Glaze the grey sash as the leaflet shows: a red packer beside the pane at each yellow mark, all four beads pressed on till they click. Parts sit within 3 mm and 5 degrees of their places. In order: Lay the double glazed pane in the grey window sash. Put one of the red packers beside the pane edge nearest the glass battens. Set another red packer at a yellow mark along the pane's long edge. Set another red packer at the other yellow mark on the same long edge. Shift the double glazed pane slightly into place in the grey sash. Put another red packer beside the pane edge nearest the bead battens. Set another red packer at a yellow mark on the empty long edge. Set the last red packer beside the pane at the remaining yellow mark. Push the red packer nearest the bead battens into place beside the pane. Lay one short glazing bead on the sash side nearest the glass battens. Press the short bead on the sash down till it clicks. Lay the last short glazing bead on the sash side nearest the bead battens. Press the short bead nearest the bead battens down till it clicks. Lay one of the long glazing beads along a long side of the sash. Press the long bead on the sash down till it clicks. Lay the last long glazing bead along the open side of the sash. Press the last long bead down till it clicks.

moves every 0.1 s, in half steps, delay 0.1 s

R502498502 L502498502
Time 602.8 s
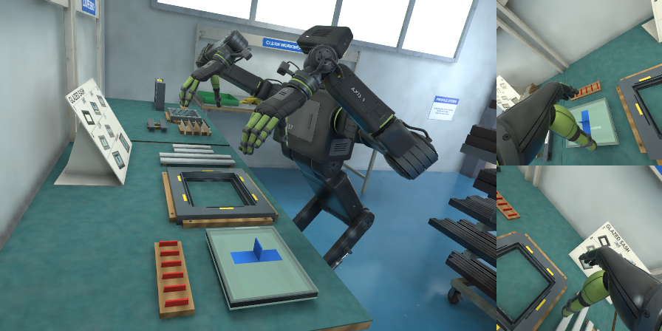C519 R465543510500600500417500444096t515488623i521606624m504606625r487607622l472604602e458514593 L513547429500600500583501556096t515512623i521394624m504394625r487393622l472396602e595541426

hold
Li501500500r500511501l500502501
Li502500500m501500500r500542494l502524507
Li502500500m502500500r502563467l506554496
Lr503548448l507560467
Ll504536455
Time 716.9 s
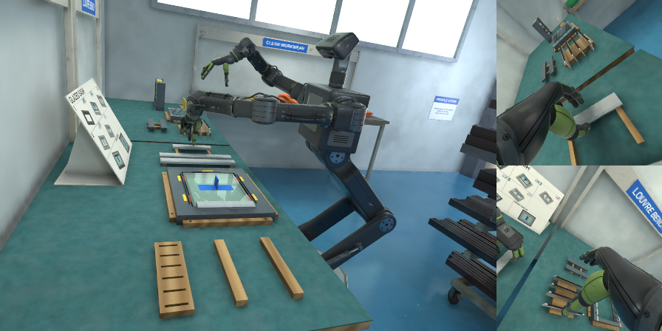C519 R461538647483599497403483483096t515488623i521606624m504606625r487607622l472604602e533528709 L448598591499600502531503405040t515481625i524425626m506425625r490460566l479461560e517545526

hold
L502506498
L500516498500502500500
L500522498
L502522498
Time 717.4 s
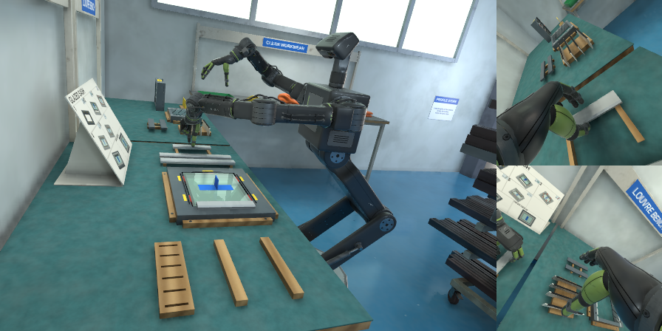C519 R461538647483599497403483483096t515488623i521606624m504606625r487607622l472604602e533528709 L448602591499600502530503405040t515481625i524425626m506425625r490460566l479461560e517547527

L502516498
L502508498
L502502498
hold
hold
Lt500495500i500506500m500505500
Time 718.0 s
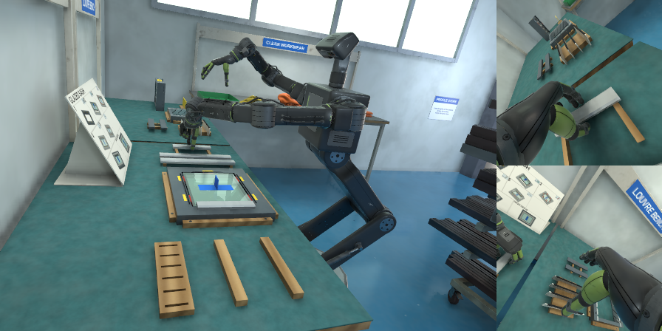C519 R461538647483598497403483483096t515488623i521606624m504606625r487607622l472604602e533528709 L448604591499600502530503405040t515481625i524425626m506425625r490460566l479461560e517549528

hold
Lt500495500i500506500m500505500
Lt500495500i500506500m500505500
Lt500501500i500502500m500505500
Lt500497499i500502499m500501500
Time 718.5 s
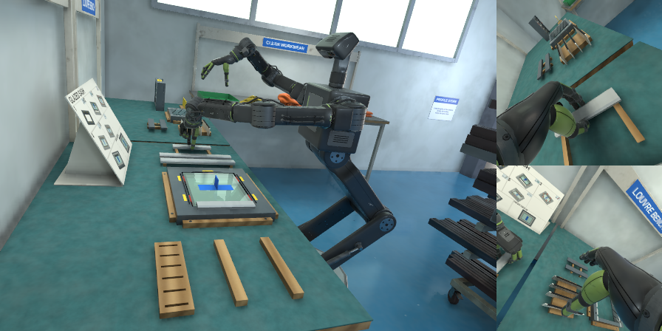C519 R461538647483598497403483483096t515488623i521606624m504606625r487607622l472604602e533528709 L448604591499600502530503405029t515476625i524432626m506432625r490460566l479461560e517549528

Lt501492498i499504499m500501499r500499499l500500499
Lt501487497i499505498m500502498r500500497l500500497
L504496499t501487497i499506498m500504498
L504484499m500505498r500500497l501500497
L503470494i499507499r500500497e496478499
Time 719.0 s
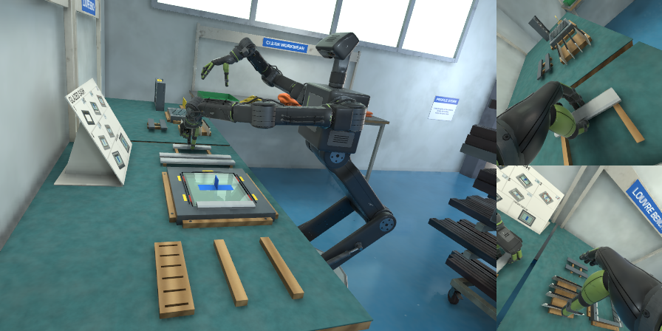C519 R461538647483599497403483483096t515488623i521606624m504606625r487607622l472604602e533528709 L448603591499600502530503405028t515475624i524433625m506432625r490460563l479461556e517548527

L508456477r500500497l501499498
L518446457r500500497l500500498
L527448432
L533456412r500499497l500500498
L536472403e533480411
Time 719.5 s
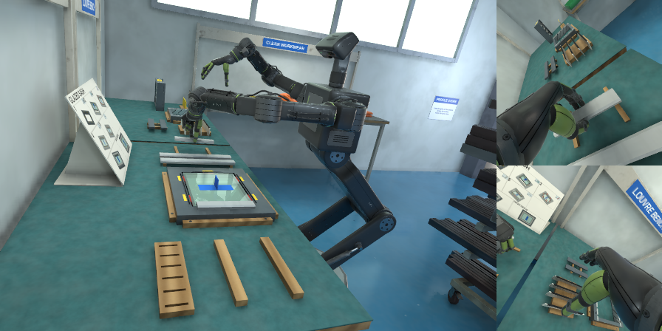C519 R461538647483598497403483483096t515488623i521606624m504606625r487607622l472604602e533528709 L453591577498600502530503405028t515475624i524433626m507432625r490460559l479460553e521540510

L539486399e539486414
L539494399r499499499l500499499
L539498398
L539500398
L539500398r500499499l500499499e548502438
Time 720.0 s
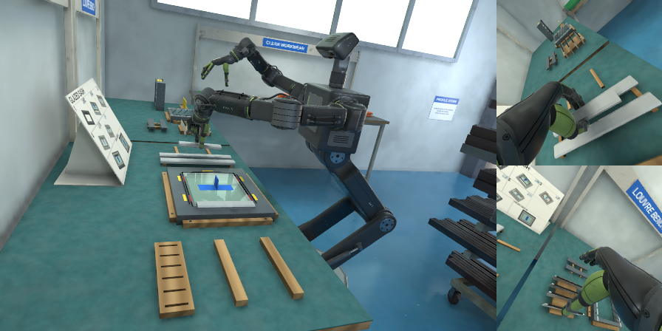C519 R461538647483598497403483483096t515488623i521606624m504606625r487607622l472604602e533528709 L463590549498600502530503405028t515475624i524433626m507432625r490459557l478459552e534540487

L539498398e551500442
L537500399e555504447
L536510403e551510455
L535518411e545514464
L527526434e531510475
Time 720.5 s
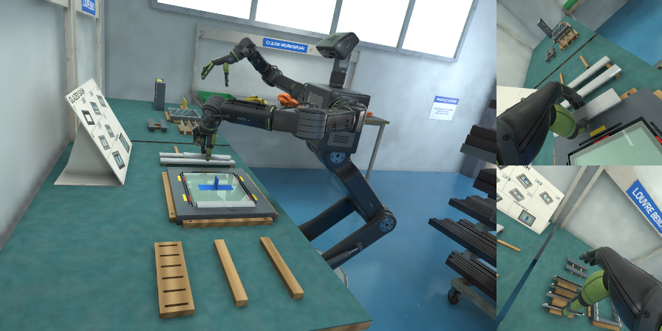C519 R461538647483598497403483483096t515488623i521606624m504606625r487607622l472604602e533528709 L473592522498600503530503405028t515475624i524433626m507432625r490458556l478458551e548541473

L516526460e516510489
L507512483
L503502496
hold
hold
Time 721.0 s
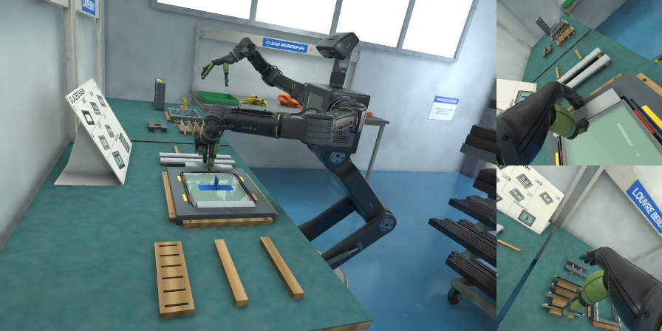C519 R461538647483599497403483483096t515488623i521606624m504606625r487607622l472604602e533528709 L475596517499600503530503405028t515475624i524433626m507432625r490458556l478458551e551543471

hold
hold
L502498500
L502498502
hold
L502498500
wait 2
L500504500499500494500
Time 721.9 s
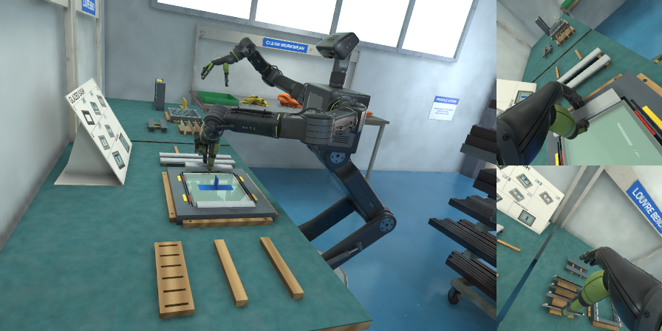C519 R461538647483599497403483483096t515488623i521606624m504606625r487607622l472604602e533528709 L475596517499600502530503405028t515475624i524433626m507432625r490458556l478458551e551543471

L498508500498500487500
L498508502
L500506500
L502506500
L502506500
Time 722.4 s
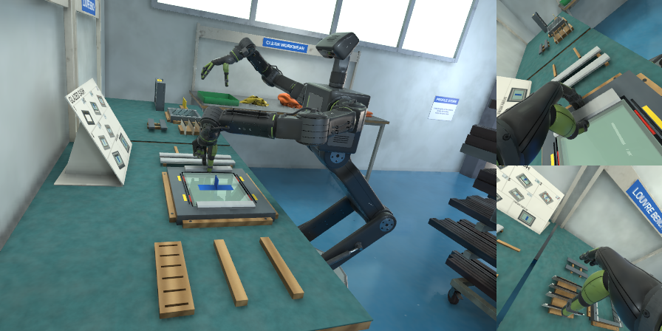C519 R461538647483599497403483483096t515488623i521606624m504606625r487607622l472604602e533528709 L474599517505600502530500405028t515475624i524433626m507432625r490458556l478458551e548544473

hold
hold
hold
Lt501494499i500504499m500502499
Lt499500500i500501500m500501500
Lt500502500i500498500m500498500
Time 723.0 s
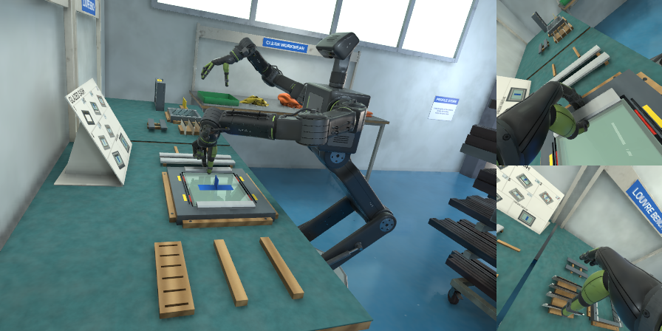C519 R461538647483599497403483483096t515488623i521606624m504606625r487607622l472604602e533528709 L474600517505600502530500405028t515475624i524432626m507432625r490458556l478458551e548544473

L502498498t500504500i500496500m500496500
Lt500504500i500495500m500495500
Li500494500m500497500r500501501l500501501
Li500497500m500498500r500503503
Lr500501506l501502505
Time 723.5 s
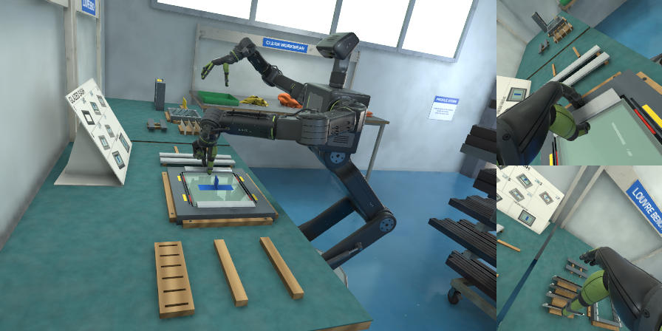C519 R461538647483599497403483483096t515488623i521606624m504606625r487607622l472604602e533528709 L474600517505600502530500405039t515480624i524426626m507427625r490459557l478459551e548544473

L501486504r500500505l501501504
L498468510r500500503
L494468521500500500500r500500502l500500502
L491492535r500500502
L492514533r500500502l500500502
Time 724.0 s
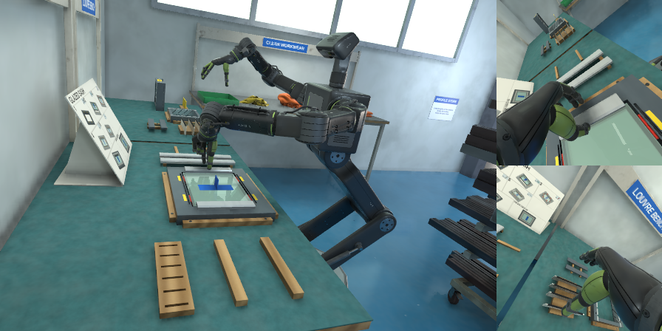C519 R461538647483598497403483483096t515488623i521606624m504606625r487607622l472604602e533528709 L473595520505600502530500405040t515481624i524425626m507426625r490460563l478460557e546542475

L497522516r500500502
L502522502r500500502l500500502
L504530499e498506502
L503532496t500497500l501500501
L503532496t500496500
